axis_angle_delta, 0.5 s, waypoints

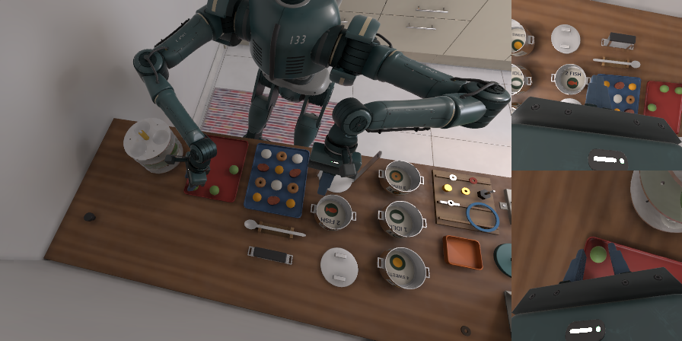R 565 -129 56, 35 -34 -87, -71 -70 -1, 42. L 450 291 241, 49 9 -87, 17 -99 0, 0. Base. Camera 675 251 833, -31 -22 -93, -46 88 -6

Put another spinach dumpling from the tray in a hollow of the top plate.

right position: 0.1 0.2 -2.8; rotation: -0.56 -0.81 -0.19 1.0; gripper: 3.2
left position: 0.0 0.0 0.0; rotation: 0.04 -0.09 -1.00 0.8; gripper: 0.0
base: 0.0 0.0 0.0
